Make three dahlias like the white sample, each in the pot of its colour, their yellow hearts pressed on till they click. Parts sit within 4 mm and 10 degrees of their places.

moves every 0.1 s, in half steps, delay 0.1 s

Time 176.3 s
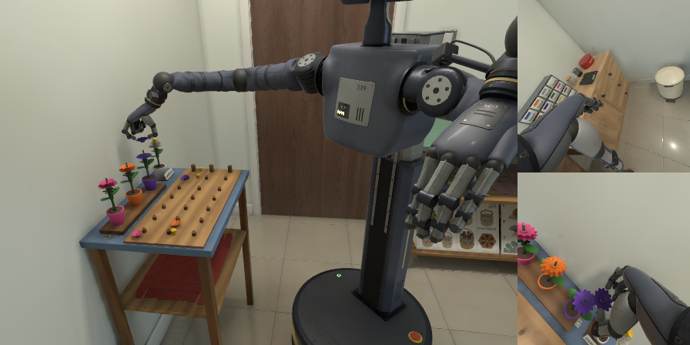C526 R389597530499600499400499491025t517519607i517574608m506544566r490541558l479540553e479557580 L554559338500600500585500553096t515512623i521394624m504394625r487393622l472396602e634564357

hold
hold
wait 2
R501504496499502502500
R503510489497504503500
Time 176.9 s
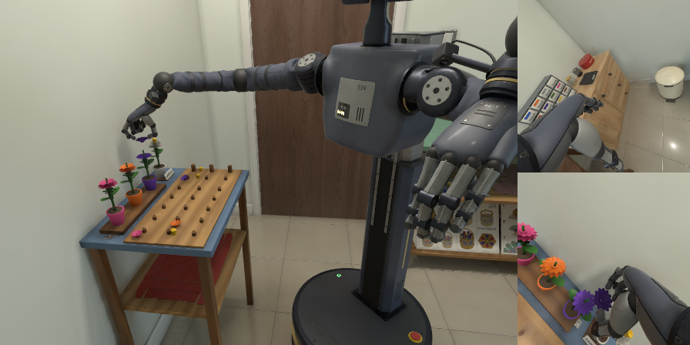C526 R389597530498600499400498491025t517519607i517574608m506544566r490541558l479540553e480557580 L555559338500600500585500553096t515512623i521394624m504394625r487393622l472396602e634564357

R504516483497506503500
R503520481497506505500
R502518485
R500516494
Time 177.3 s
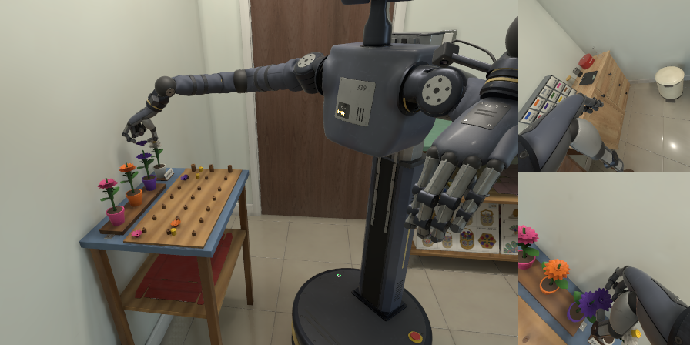C526 R390600526495600497400495495025t517519607i517574608m506544566r490541558l479540553e480558580 L555559338500600500585500553096t515512623i521394624m504394625r487393622l472396602e634564357

R500516500
R500516502
R500516502
R499518502
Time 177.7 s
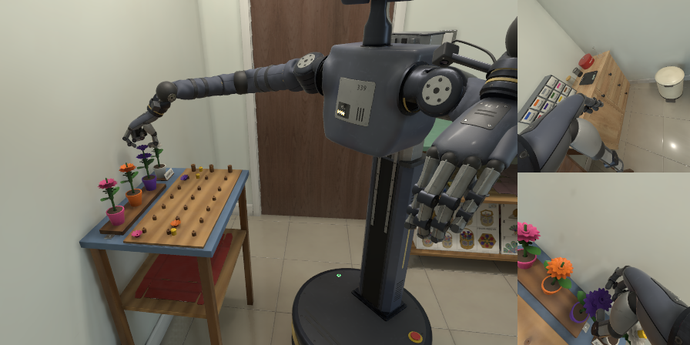C526 R390604526495600497400495495025t517519607i517574608m506544566r490541558l479540553e480559579 L555559338500600500585500553096t515512623i521394624m504394625r487393622l472396602e634564357

R499524504
R499526504
R499516504
hold
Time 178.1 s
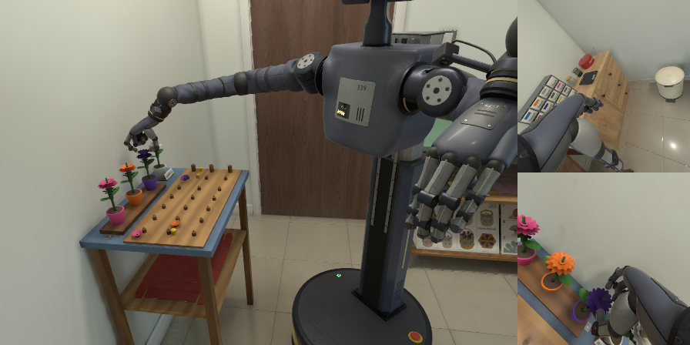C526 R389609527495600497400495495025t517519607i517574608m506544566r490541558l479540553e480560579 L555559338500600500585500553096t515512623i521394624m504394625r487393622l472396602e634564357

R500500500
hold
hold
Rt500503500i500497499r500501500
Rt500501500i500499500
